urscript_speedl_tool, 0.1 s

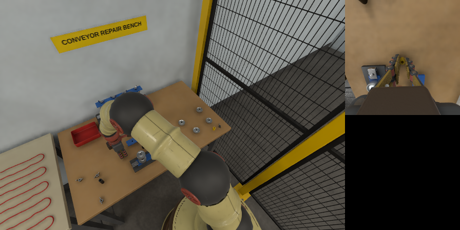R -302 911 414, 0 100 0, -54 1 84, 15. Base. Camera 937, 0 79 62, 100 -1 0

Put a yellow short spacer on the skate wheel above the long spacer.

speedl(in_tool([0.002, -0.004, -0.162, 0.00, 0.00, 0.00]), a=5)
rq_move(238)
set_base([0.000, 0.000, 0.00])
